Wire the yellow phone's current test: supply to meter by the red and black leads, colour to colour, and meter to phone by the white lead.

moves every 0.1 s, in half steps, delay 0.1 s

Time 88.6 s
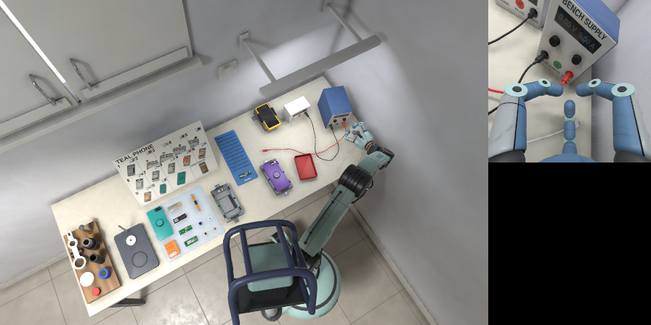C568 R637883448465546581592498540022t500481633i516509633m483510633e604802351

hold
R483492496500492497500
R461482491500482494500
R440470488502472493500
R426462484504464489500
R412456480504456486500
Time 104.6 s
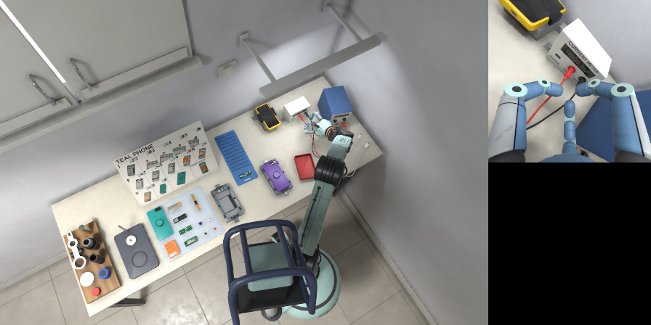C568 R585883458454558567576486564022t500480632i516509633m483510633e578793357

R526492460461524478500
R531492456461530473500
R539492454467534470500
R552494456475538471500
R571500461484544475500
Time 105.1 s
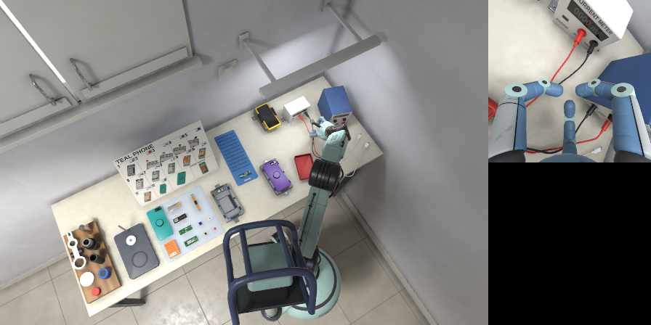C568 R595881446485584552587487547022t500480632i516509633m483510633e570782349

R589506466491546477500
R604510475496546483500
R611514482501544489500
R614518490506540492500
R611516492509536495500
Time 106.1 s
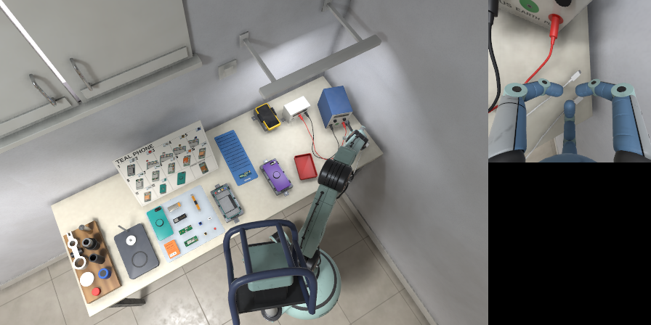C568 R645887438532582547595471485022t500481632i516509633m483510633e580786350

R507502499500504500500
R500500500500502500500
hold
hold
R508518512500498500500
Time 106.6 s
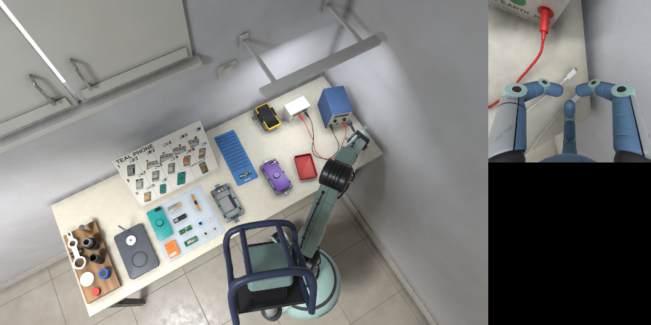C568 R647887438533582546594471483022t500481632i516509633m483510633e581787351

R518534524500494500500
R523546530500492500500
R522546529502494499500
R514540522
R506528513
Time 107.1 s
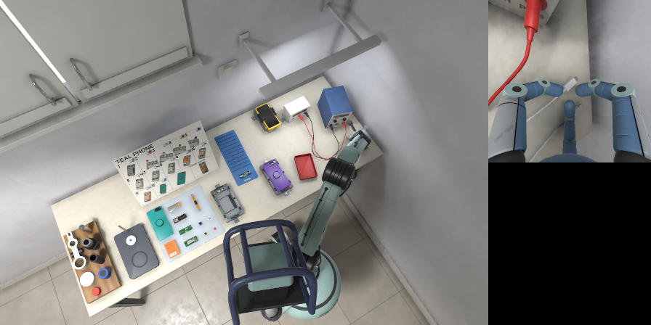C568 R651897444531582548595471487022t500481632i516509633m483510633e587795356

R502514506
hold
hold
Rt500500501
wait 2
R500504500t500505500i495497500m504498500
R500506500
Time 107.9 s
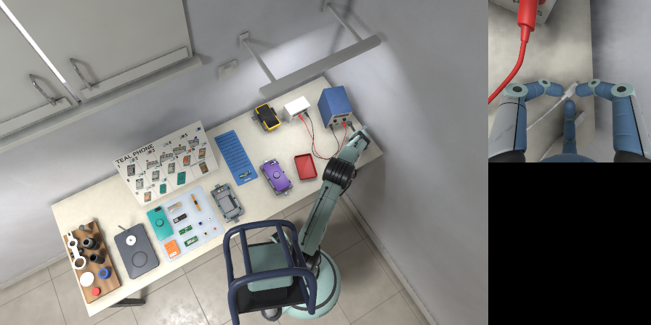C568 R652900445531582548595471487022t500481633i516509633m483510633e588798358

Rt500505500i495497500m504498500
R503506500t500504500i495497500m504497500
R503506500t500504500i495497500m504497500
Rt500504500i495497499m504497500
R500506500t500504500i495497499m504497500
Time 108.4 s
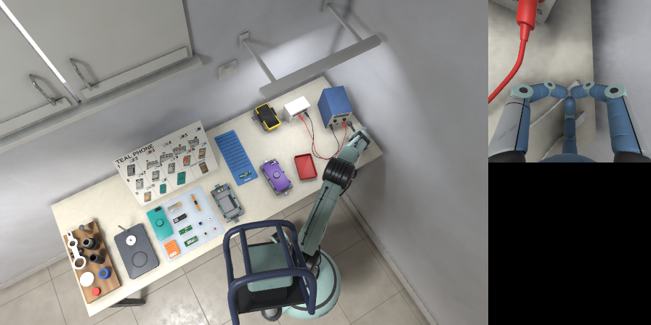C568 R652900445531582548595471487007t500488632i509505633m489506633e588799358

Rt500501499i498499498m501499498
R501506502t500502498i497498497m504497496
R501504502t500502497
R500488500t500502498
R500472500
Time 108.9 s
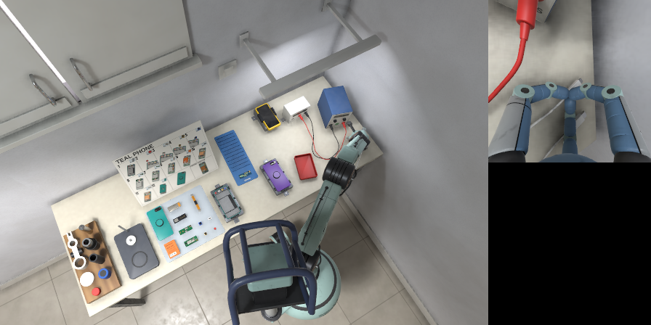C568 R652900445532582548595471487002t500490632i506503632m491506633e588799358

R500462500t500502499i498499499m503497498
R500464500t500501499i499500499m502497498
R500478500
Rt500502499i498499499m503497498
Rm502498498
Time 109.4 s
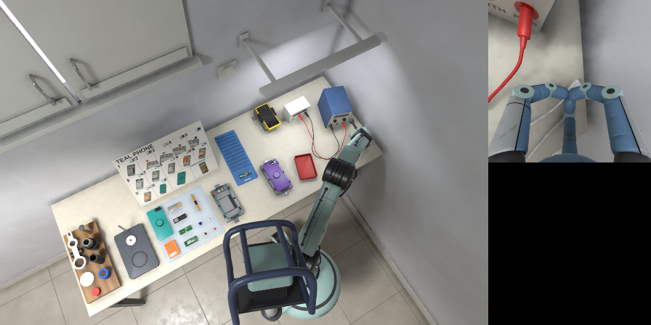C568 R652893445532582548595471487002t500490632i506503631m491505632e587795356

hold
hold
R488480495497494500500
R477458488494488502500
R466434482493480504500
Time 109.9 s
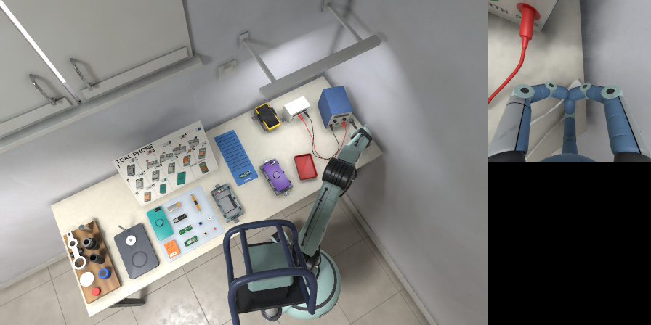C568 R651891445531582548595471489002t500490632i505503632m491505632e586794355

R458420478493476504500
R451414476491472502500m503497498
R442414475491468502500t500503498i497498498
R428426477493466504500m504497497
R415440480495466504500
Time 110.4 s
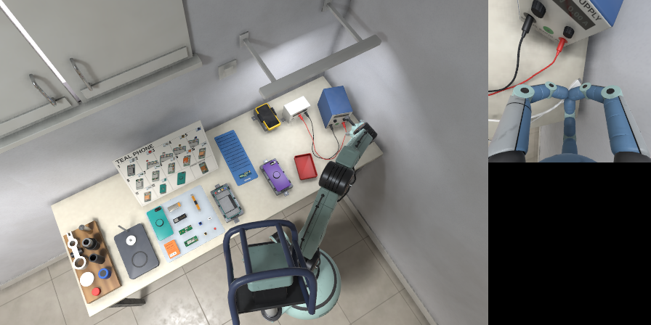C568 R639871439518586548595473513002t500490632i505503631m491505633e579780345

R403454485497466503500i497498498
R396468488497466503500
R394482493497466503500
R393490494498466501500
R391498495501468502500
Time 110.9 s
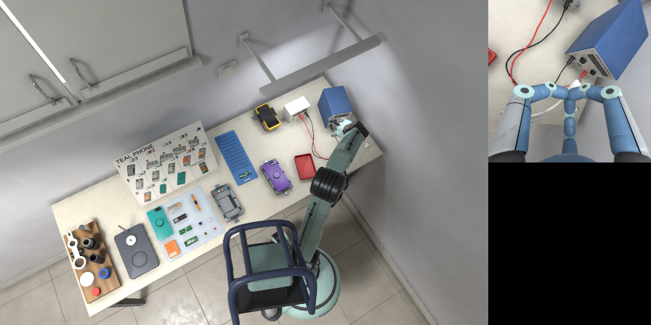C568 R613859436501587549587476542002t500490632i505502631m491505633e568771336

R394504495503470503500
R400512496501470504500m503497497
R402520499504472505500m504496497
R405528499508474506500
R411536500509476508500i498499498m503497497
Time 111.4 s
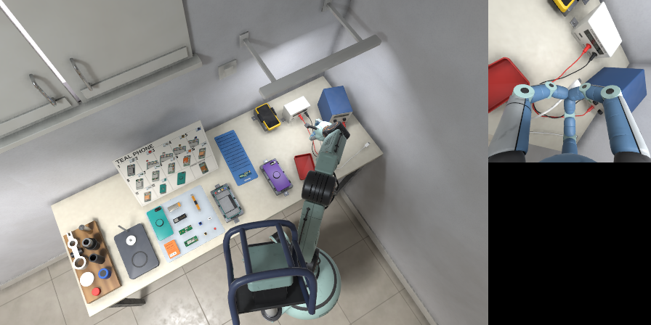C568 R584861435485586549573476564001t500490632i505502631m491505633e560768332

R420546502511480509500i497498498
R424556504511484509500i498499498
R433562504512488508500
R441564505512492505500
R443566507511494501500i497499498
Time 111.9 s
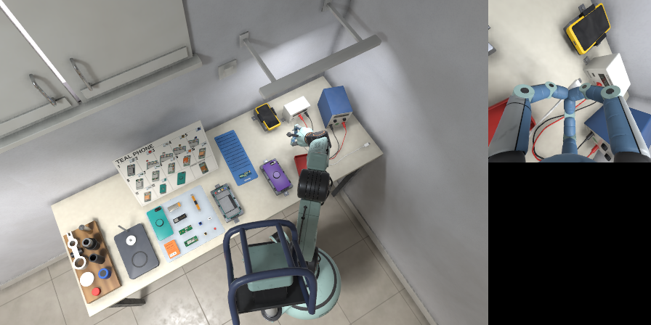C568 R562874435471579553563474573001t500490632i505502631m491505632e556770336

R448562510509496498500m504496497
R459548516506498498500
R468536521503498497500t500502499i498499500m502497498
R478522524m503498498
R485514523
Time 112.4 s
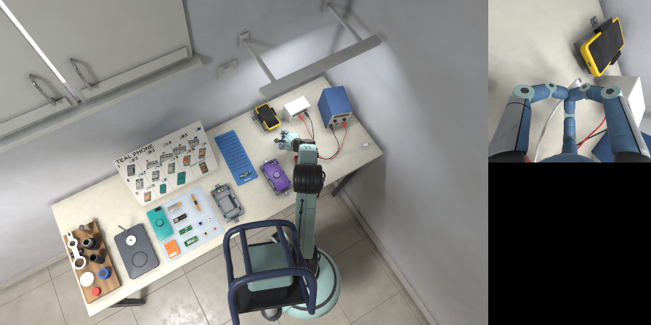C568 R549889439470576558560468573001t500490632i505503631m491505633e553777345

R492508515i498499499
hold
hold
hold
hold
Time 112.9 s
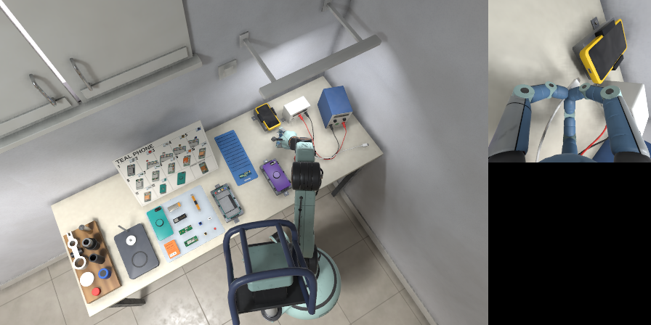C568 R547891442470576558560468574001t500489633i505503632m491505633e552779347

hold
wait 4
R495500510505500503500
R493500519511502507500
R491500521514502507500
R494500518511502504500
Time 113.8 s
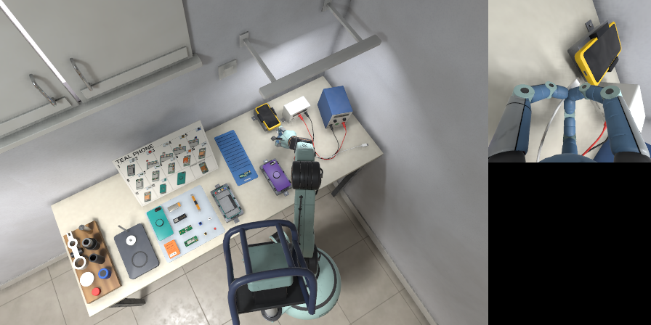C568 R546891445468572562561466571001t500489632i505503632m491505633e552780348

R498500510507500502500
hold
R500500500
hold
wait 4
R497500503
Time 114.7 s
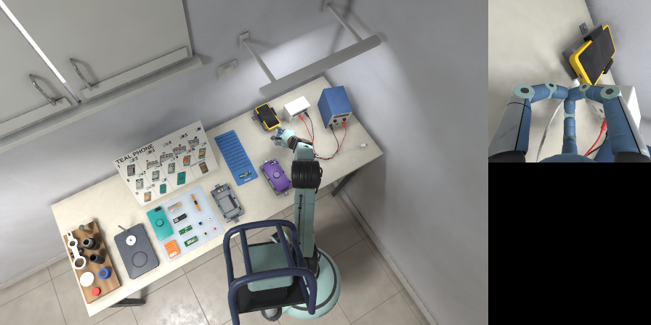C568 R546891447468569565562464570001t500489632i505503632m491505633e553781350

R494500505500500503500
R495500507
R498500507
R498502504
R498502504
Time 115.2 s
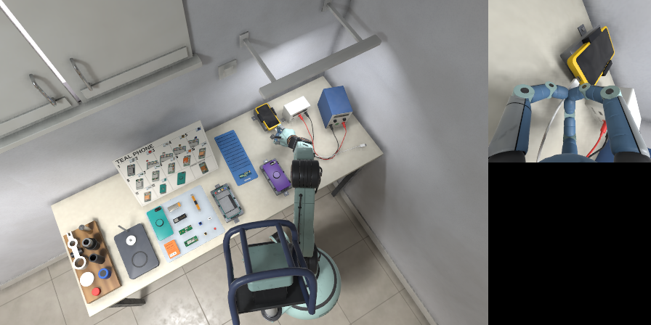C568 R545891448467569565562465570001t500489632i505502632m491505633e552782350

R497502505t500503499
R497500505t500503498m504498497
Ri497499498
R498500504t500504498m505497497
hold
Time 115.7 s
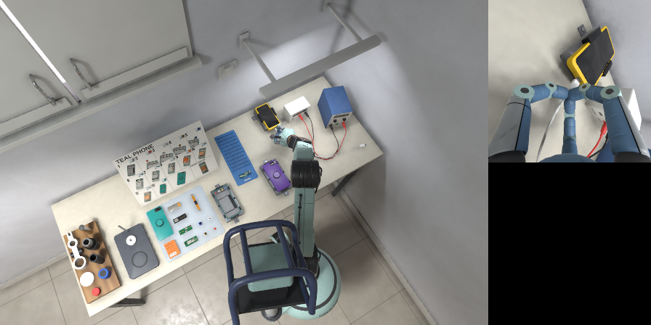C568 R544891448467569564562465570001t500490632i505502631m491505633e552782351

hold
Ri497498498
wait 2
R497500505508498504500
R497502505515498508500
R497502505519500510500
R497500505519502510500
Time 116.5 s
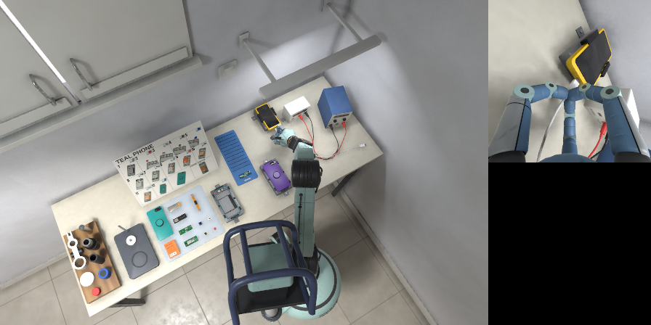C568 R544891448464564568563463569001t500490632i504502631m491505633e553783351

R497500505519502510500
R495500507519500510500
R495500510512500505500
R495500512
R490500513
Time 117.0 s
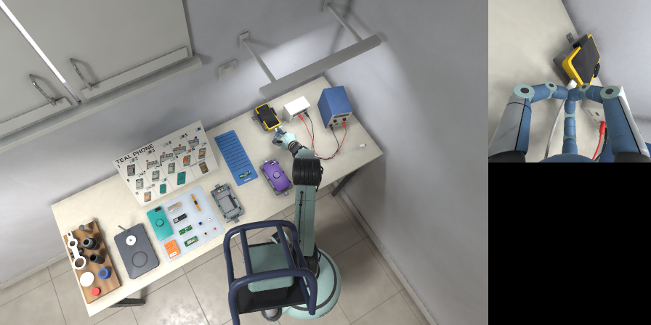C568 R544891449461551577567458562001t500490632i504502631m491506633e554786354

R490500516
R489500517
R487500522
R485500523
R484500524
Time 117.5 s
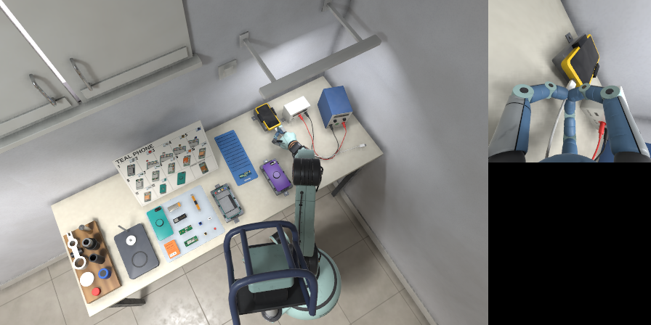C568 R544891449461551577567458562001t500489631i504502630m491506632e554786354

hold
hold
hold
R484502527
R482502528
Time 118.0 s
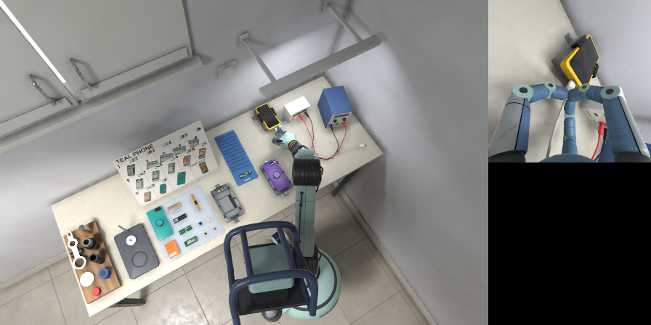C568 R544890449461551577567458562002t500489630i504502630m490506631e554786354

R482504528
hold
hold
R482504531
R480504532
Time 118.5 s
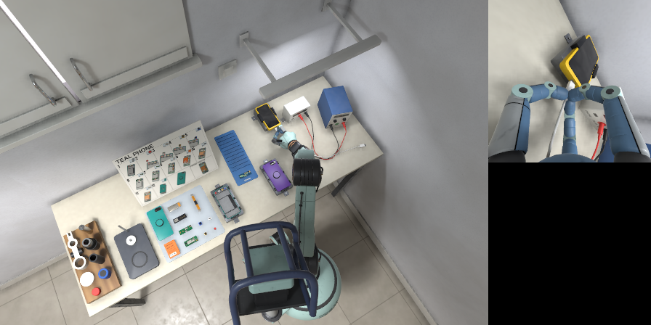C568 R544890450461551577567458562002t500489630i504502630m490506631e554786354

hold
R480506532
hold
hold
R480508535
R477508538
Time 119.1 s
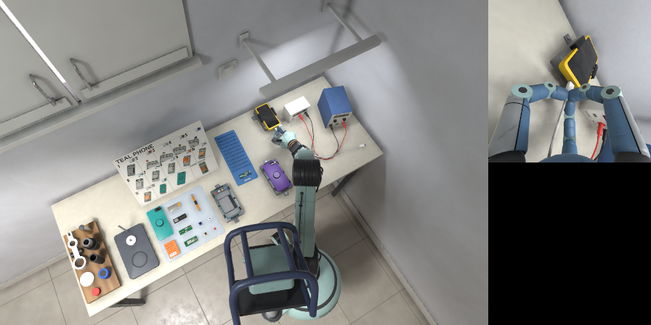C568 R544890450461551577567458562002t500489629i504503630m490506630e554786354

hold
hold
hold
hold
R490504519
R496504508
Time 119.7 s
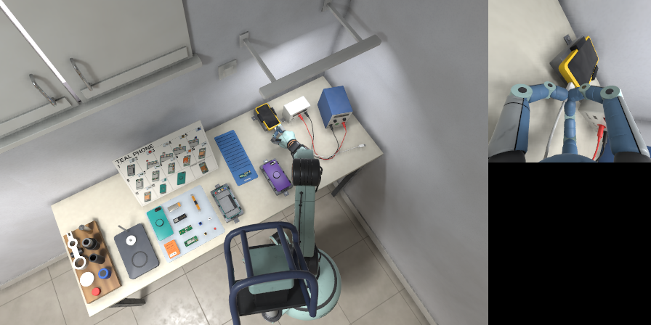C568 R543890451461551577567458562003t500489629i504502631m489507630e554786355

R501506502
R505506496
R502504496
hold
Rt500503499i499499499m503496497
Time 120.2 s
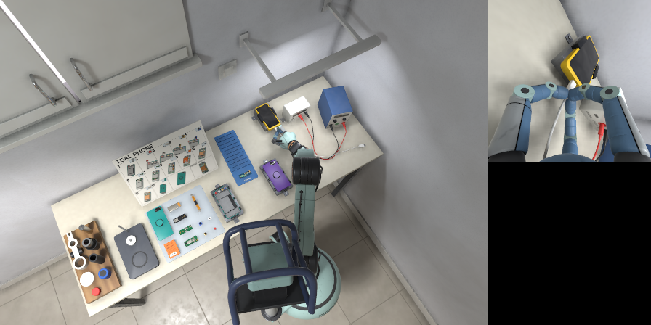C568 R544891450461550577566458562001t500490632i504502632m491507633e554786354

hold
Ri498499498
Rt500502499i498499499m503496498
R502500499t500501499i500500499m502497498
Rt500497500i505502500m498499499
R503498497t500492500i510505500m494502499
R502498496t500491501i511506501m492503500
R503496495t500494500
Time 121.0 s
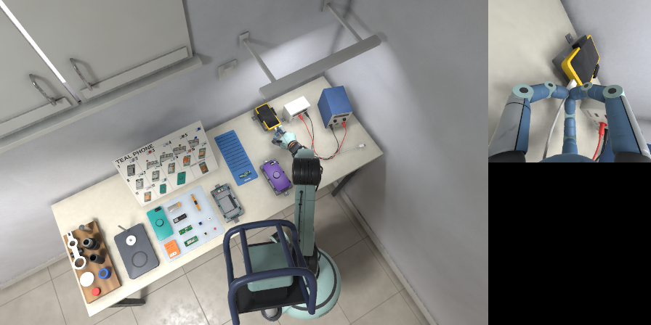C568 R544891449461550577566458562008t500487633i509505632m490506632e554786354

R503492495
R507484486i501501500m499501500
R512474477
R516466473
R516466473
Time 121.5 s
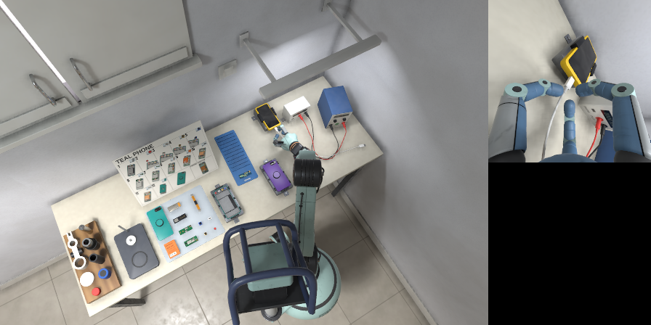C568 R546887446461550577567458562022t500481633i516509633m484509633e555782351

R510476481
R504488492
R502498499
hold
hold
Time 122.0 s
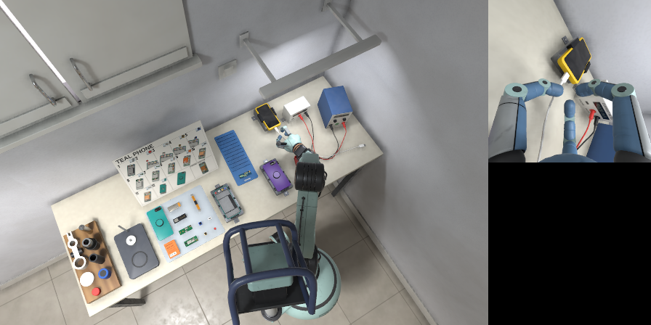C568 R548882442461550577567458562022t500481633i516509633m484509633e555778346

R519500497494508500500
R540502495489518499500
R562502492483530499500
R579504491479542500500
R593502489476552502500
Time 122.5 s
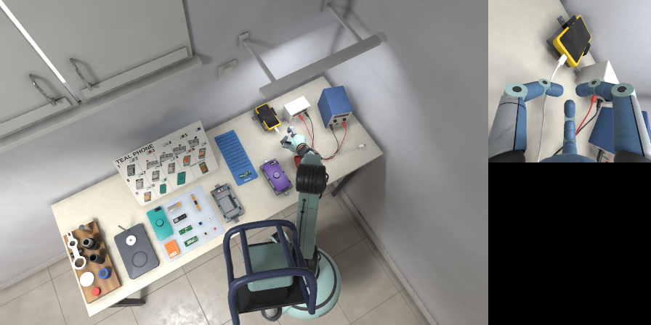C568 R559882441474558577576463554022t500481633i516509633m484509633e556776344

R602504490474558504500
R604504490477562507500
R604506490480562507500
R606504489485562510500
R604504490491560511500
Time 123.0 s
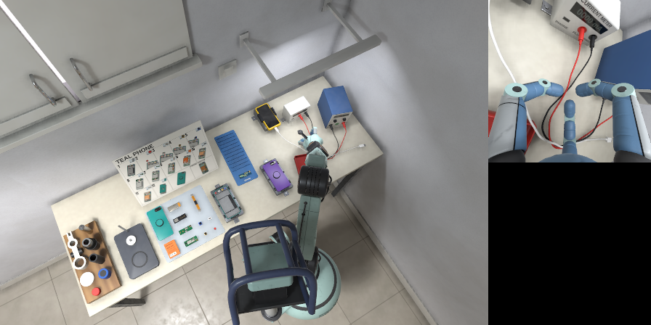C568 R587884437510573568596475513022t500481633i516509633m484509633e557773340

R604504493486550496500
R604504493479542484500
R601502493480548488500
R604500493488560495500
R601504493493566498500
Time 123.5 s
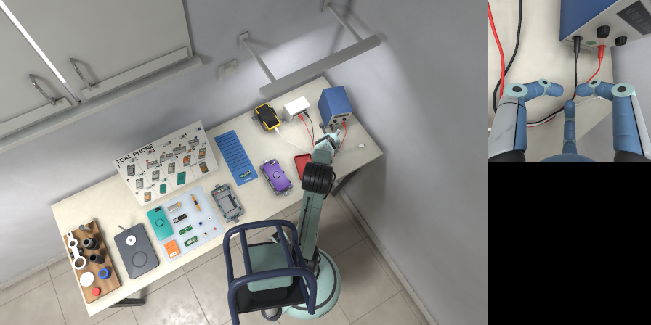C568 R615886434540580545591471471022t500481633i516509633m484509633e562777345

R600504494497568497500
R588504496502562499500
R576504496504554499500
R557504496503540497500
R540504498502526496500
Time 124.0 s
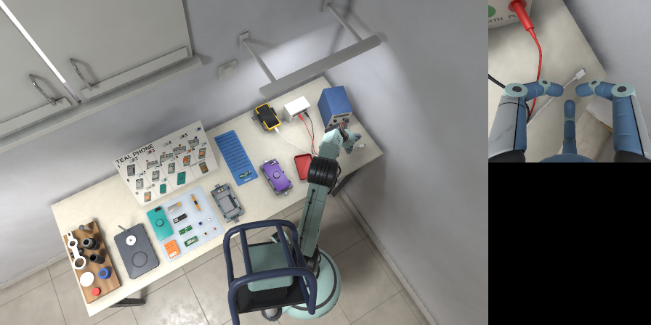C568 R639887431558580517563470428022t500481633i516509633m484509633e570787354

R520502499
R506500500
R500500500500500500500
hold
R500500500
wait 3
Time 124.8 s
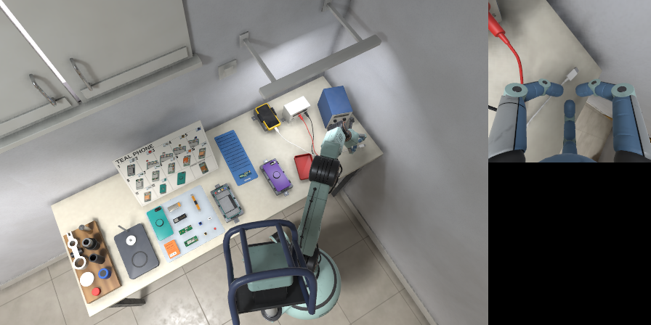C568 R643887431560579513556469423022t500481633i516509633m484509633e572790356

R515512503500498500500
R532526504500494500500
R542536506500492500500
R541536505500492500500
R528530505
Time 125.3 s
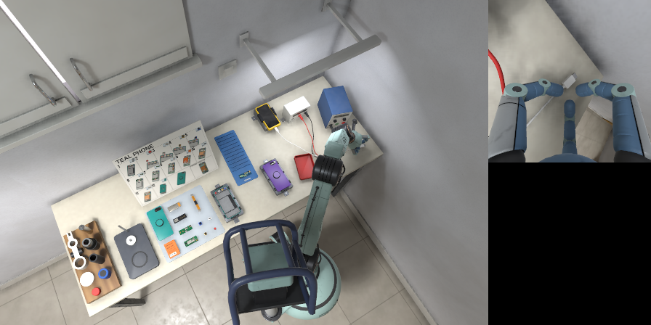C568 R650893432559579515559469426022t500481633i516509633m484509633e576794358

R514524501
R504514502
hold
hold
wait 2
R500502500500498500500
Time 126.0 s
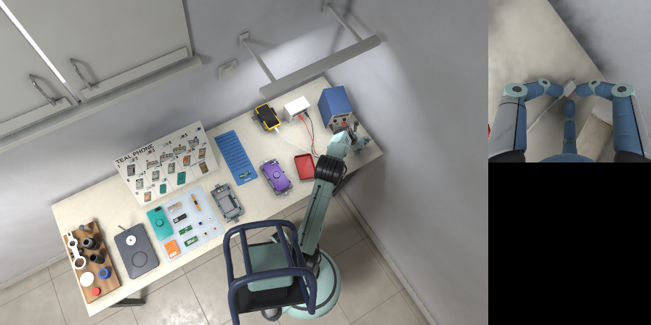C568 R652897432559579516560469426022t500481633i516509633m484509633e579797360

R500504500
R498506501
R498506501
R500506500
R500506500
